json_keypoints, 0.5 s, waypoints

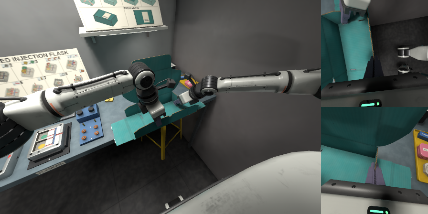R 561 -307 822, 61 14 -78, 22 -98 0, 2. L 435 -138 857, 6 -20 -98, -99 -11 -4, 3. Base. Head -22 44. Camera 145 -31 1253, 67 -27 -69, -38 -93 0
{"right": {"points": [487.9, -323.6, 915.9, 558.6, -296.5, 822.2, 563.4, -318.2, 822.2]}, "left": {"points": [426.9, -113.9, 974.1, 423.4, -139.6, 856.4, 445.8, -137.2, 857.3]}, "base": [0.0, 0.0, 0.000], "head": [-0.389, 0.766]}

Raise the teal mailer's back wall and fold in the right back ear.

{"right": {"points": [489.2, -322.1, 905.9, 558.9, -300.2, 810.2, 563.2, -320.1, 811.0]}, "left": {"points": [435.4, -94.4, 1019.2, 411.1, -128.6, 901.3, 480.6, -114.6, 904.3]}, "base": [0.1, 0.0, 0.000]}
